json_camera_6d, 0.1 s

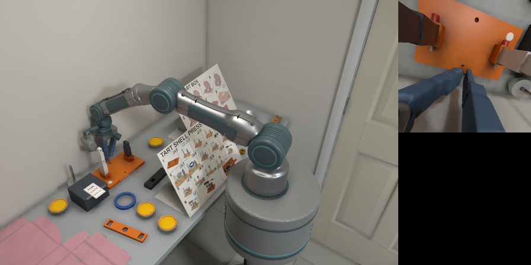R -430 111 1622, -6 84 54, -60 40 -69, 6. Base. Camera 1119, 0 -80 -60
{"arm": {"position": [-0.430, 0.111, 1.622], "rotation": [0.796, 0.363, -0.485, -0.603, 0.399, -0.691], "gripper": 0.006}, "base": [0.000, 0.000, 0.000]}

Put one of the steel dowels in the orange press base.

{"arm": {"position": [-0.429, 0.112, 1.623], "rotation": [0.796, 0.355, -0.491, -0.604, 0.398, -0.691], "gripper": 0.003}, "base": [0.000, 0.000, 0.000]}
